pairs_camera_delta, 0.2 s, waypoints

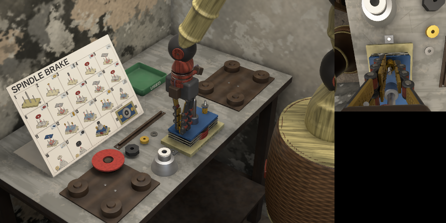R 45 43 1634, 1 81 58, -80 -35 50, 15. Base. Camera 1072, -1 -81 -58

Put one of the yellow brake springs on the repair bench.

position x=+0 y=-7 z=-5 grip=-6 | base forward=+0 left=+0 turn_left=+0.0
